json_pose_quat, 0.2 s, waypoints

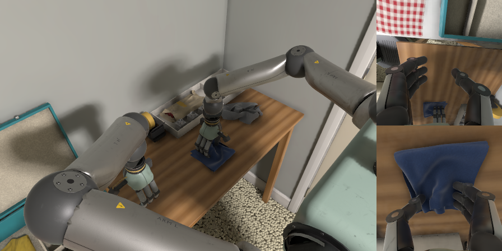R 597 -183 19, -1 1 -100, 0 100 1, 55, tips 0 -37 145, 23 35 146, 0 35 146, -23 38 146. L 560 194 134, 7 0 -100, 100 2 7, 49, tips 0 34 145, 23 -33 147, 0 -32 147, -23 -33 147. Base. Camera 96 406 886, 53 -49 -69, -70 -72 -3
{"right": {"position": [0.597, -0.183, 0.019], "rotation": [0.003, -0.001, -1.000, -0.007], "gripper": 0.055, "thumb": [0.000, -0.037, 0.145], "index": [0.023, 0.035, 0.146], "middle": [0.000, 0.035, 0.146], "ring": [-0.023, 0.038, 0.146]}, "left": {"position": [0.560, 0.194, 0.134], "rotation": [0.026, 0.699, 0.714, 0.027], "gripper": 0.049, "thumb": [0.000, 0.034, 0.145], "index": [0.023, -0.033, 0.147], "middle": [0.000, -0.032, 0.147], "ring": [-0.023, -0.033, 0.147]}, "base": [0.000, 0.000, 0.000]}

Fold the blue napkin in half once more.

{"right": {"position": [0.596, -0.184, 0.018], "rotation": [0.004, 0.000, -1.000, -0.006], "gripper": 0.063, "thumb": [0.000, -0.042, 0.145], "index": [0.023, 0.040, 0.146], "middle": [0.000, 0.040, 0.146], "ring": [-0.023, 0.046, 0.146]}, "left": {"thumb": [0.000, 0.035, 0.145], "middle": [0.000, -0.033, 0.147]}}
